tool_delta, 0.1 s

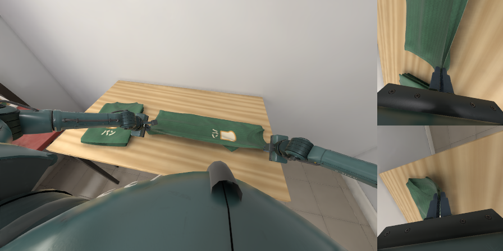R 386 550 312, 9 87 49, -17 50 -85, 5. L -229 554 444, 8 87 49, -17 50 -85, 4. Base. Head 12 50. Camera 623, 0 77 64, 100 0 0

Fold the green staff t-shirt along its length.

R501509503500500500501 L500509503500500500496 B500500500 E499499
